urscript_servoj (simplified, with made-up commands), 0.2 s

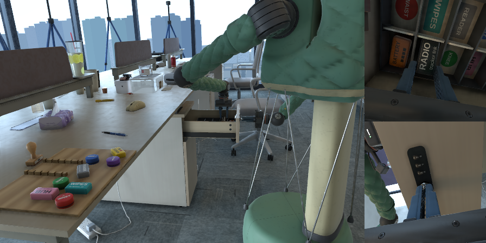R joints 3 63 -71 115 -102 -49 47, 450 -250 605, 87 49 0, 0 0 -100, 4. L joints 63 -1 -101 79 65 -76 25, 625 -286 589, 0 0 -100, 88 48 0, 33. Torso joints 637. Base. Camera -412 1295 1140, 64 -71 -29, -75 -66 -5
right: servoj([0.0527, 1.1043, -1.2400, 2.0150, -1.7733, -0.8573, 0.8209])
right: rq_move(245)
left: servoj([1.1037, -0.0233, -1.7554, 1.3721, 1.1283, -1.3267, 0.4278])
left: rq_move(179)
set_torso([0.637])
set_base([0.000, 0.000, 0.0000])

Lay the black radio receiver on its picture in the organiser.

right: servoj([0.0514, 1.1054, -1.2395, 2.0151, -1.7717, -0.8599, 0.8224])
right: rq_move(255)
left: servoj([1.1024, -0.0283, -1.7708, 1.3586, 1.1299, -1.3088, 0.4273])
left: rq_move(254)
set_base([0.000, 0.000, 0.0002])
